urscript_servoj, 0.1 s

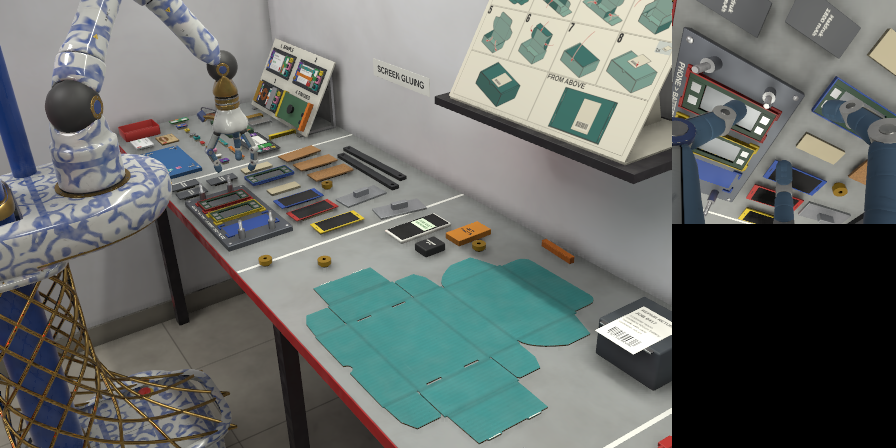R joints -50 40 -37 120 43 34 -19, 430 127 90, -1 0 -100, 100 2 -1, 78, tips 0 -47 146, 41 24 147, -41 23 147. Torso joints 558. Base. Camera -137 -1538 808, 40 79 -47, 87 -48 -7
servoj([-0.8665, 0.7041, -0.6420, 2.0932, 0.7553, 0.5990, -0.3315])
rq_move(114)
set_thumb([0.000, -0.047, 0.146])
set_index([0.041, 0.024, 0.147])
set_middle([-0.041, 0.023, 0.147])
set_torso([0.558])
set_base([0.000, 0.000, 0.0000])

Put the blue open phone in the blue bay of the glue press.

servoj([-0.8445, 0.7944, -0.6365, 1.9141, 0.7355, 0.6840, -0.2612])
rq_move(113)
set_middle([-0.041, 0.024, 0.147])
set_base([0.000, 0.000, -0.0002])
